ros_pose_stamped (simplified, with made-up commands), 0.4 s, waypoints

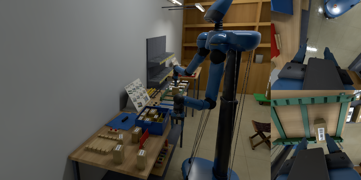R 268 -758 993, 0 1 -100, -16 -99 -1, 65. L 374 394 994, 0 0 -100, -97 25 0, 62. Base. Camera 548 1733 1700, 9 -95 -30, -100 -9 -2
right_pose: {position: {x: 0.2675, y: -0.7577, z: 0.9925}, orientation: {x: -0.997, y: 0.078, z: 0.001, w: 0.003}}
right_gripper: {position: 0.0650}
left_pose: {position: {x: 0.3741, y: 0.3944, z: 0.9938}, orientation: {x: -0.611, y: 0.792, z: 0.000, w: 0.001}}
left_gripper: {position: 0.0620}
base: {forward: 0.0000, left: 0.0000, turn_left: 0.000}

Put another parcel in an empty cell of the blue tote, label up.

right_pose: {position: {x: 0.2614, y: -0.7787, z: 0.9906}, orientation: {x: -0.995, y: 0.102, z: 0.000, w: -0.002}}
left_pose: {position: {x: 0.3746, y: 0.3941, z: 0.9931}, orientation: {x: -0.611, y: 0.792, z: 0.000, w: 0.001}}
base: {forward: 0.0001, left: 0.0004, turn_left: 0.000}
